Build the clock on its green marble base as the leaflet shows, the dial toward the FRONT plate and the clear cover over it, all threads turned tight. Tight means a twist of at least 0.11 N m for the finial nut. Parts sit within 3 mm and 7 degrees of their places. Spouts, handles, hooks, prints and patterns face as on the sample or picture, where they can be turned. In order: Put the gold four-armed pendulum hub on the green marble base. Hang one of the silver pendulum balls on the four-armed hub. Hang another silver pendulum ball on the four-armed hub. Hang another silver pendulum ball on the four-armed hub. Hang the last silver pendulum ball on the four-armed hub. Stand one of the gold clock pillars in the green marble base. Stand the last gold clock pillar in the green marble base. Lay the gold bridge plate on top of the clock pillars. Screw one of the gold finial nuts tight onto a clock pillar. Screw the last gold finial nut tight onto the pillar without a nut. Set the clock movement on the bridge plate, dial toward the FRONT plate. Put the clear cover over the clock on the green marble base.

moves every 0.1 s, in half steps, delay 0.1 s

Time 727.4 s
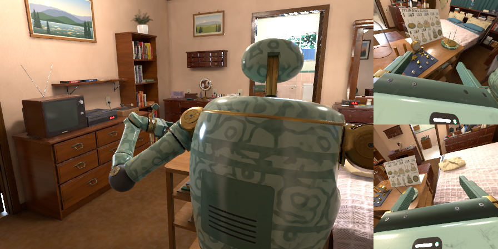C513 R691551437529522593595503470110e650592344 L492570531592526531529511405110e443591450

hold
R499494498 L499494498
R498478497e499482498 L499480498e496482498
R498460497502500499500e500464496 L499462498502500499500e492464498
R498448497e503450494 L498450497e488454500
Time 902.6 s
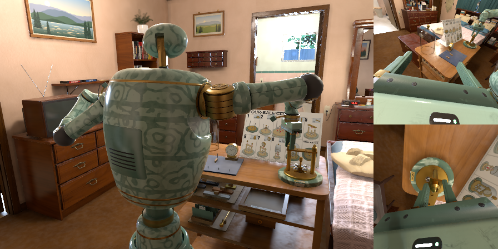C513 R619596537501600501481499598032e603519469 L416550598592526530528511405110e363571518

R500498500499430498500
R500498500500472500500
hold
hold
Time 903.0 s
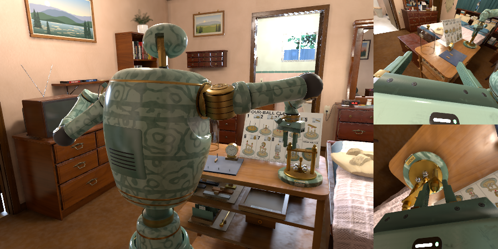C513 R619596537501600501434500575032e603518469 L416550598592526530528511405110e363571518

R499500498500548500468
R500500500500594500500
R497500502500614500500
R497500502501616502500e499498503
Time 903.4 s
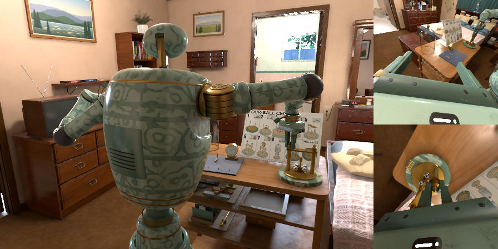C513 R620596537501600501461500592020e603519469 L417550598592526530528511405110e363571518

R497500502501618502500
R497500502500618500500
R497500502500616500500
R497500502500616500500
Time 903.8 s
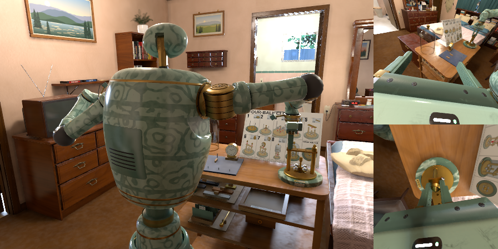C513 R620596537501600500542499591020e603519469 L417550598592526530528511405110e363571518

R498500504501618502500
R498500504503618501500
R498500504502616499500
R498500504502618499500
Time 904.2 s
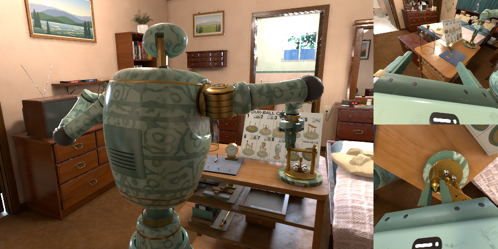C513 R619596537501600500595499531020e604521469 L416550598592526530528511405110e363571518

R498500504502618499500
R498500504502618499500
R498500504502618499500
R499500503502616499500
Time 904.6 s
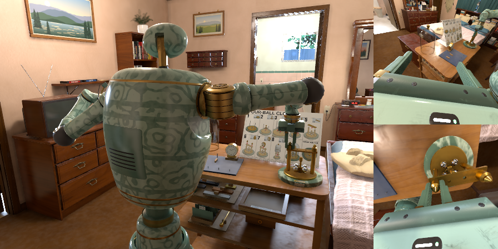C513 R619596537501600500587499450020e604522468 L416550598592526530528511405110e363571518

R499500503502616499500
R499500503502618499500
R499500503502618499500e500502500
R499500503502616499500
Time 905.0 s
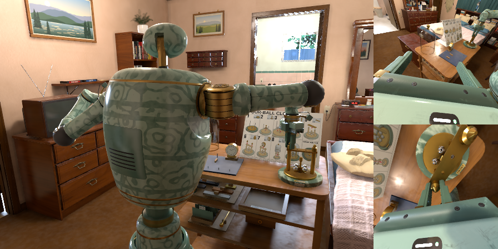C513 R619596537501600500522500402020e604524468 L416550598592526530528511405110e363571518

R499500503500616500500
R499500503501616502500
R499500503503618501500
R499500503502618499500
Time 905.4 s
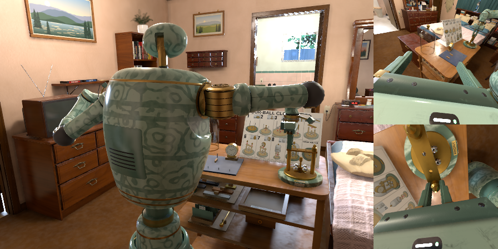C513 R619596537501600500443500418020e604526467 L416550598592526530528511405110e363571518

R498500501500618500500
R500500500500472500500
hold
hold
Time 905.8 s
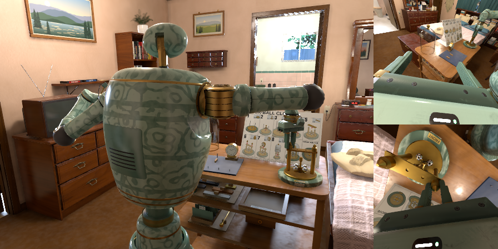C513 R619596537500600501417501444021e604527467 L416550598592526530528511405110e363571518

hold
hold
R501498497500496500511
hold
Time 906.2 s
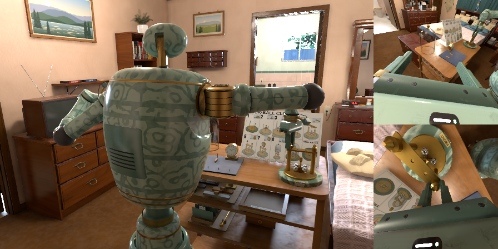C513 R619596537501600501421501438021e604527467 L416550598592526530528511405110e363571518

R501498497500498500500
R500500500
R500496500
R500488500
R500472500
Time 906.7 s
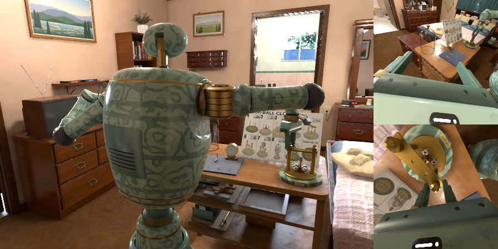C513 R619596537500600501422501438032e604527467 L416550598592526530528511405110e363571518

R502454499500498500500
R510446494500494500500
R535460484500486500500
R561484473500476500500
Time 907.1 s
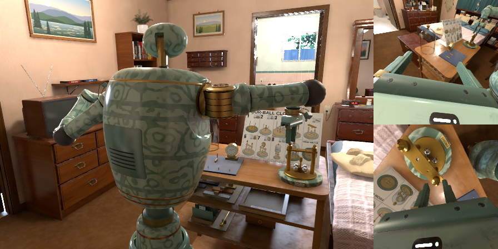C513 R620588537501600501423501436032e604523466 L416550598592526530528511405110e363571518

R581510464500470500500
R585526464500468500500
R576536467499470498500
R557540475499474498500
